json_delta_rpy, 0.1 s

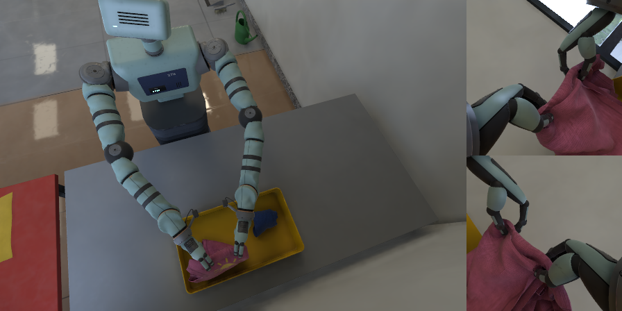R 814 -22 172, 61 25 -75, 70 28 66, 4, tips 15 35 103, 18 52 105, 3 51 105. L 811 83 171, 59 -28 -76, -69 31 -66, 3, tips 14 -36 102, 17 -51 105, 4 -50 104. Base. Camera 782 41 998, -36 16 -92, 32 95 4

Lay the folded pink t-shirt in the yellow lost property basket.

{"right": {"position": {"x": -3.5, "y": 0.1, "z": -5.1}, "grip": 0.00}, "left": {"position": {"x": -4.0, "y": 0.4, "z": -3.6}, "grip": 0.00}}
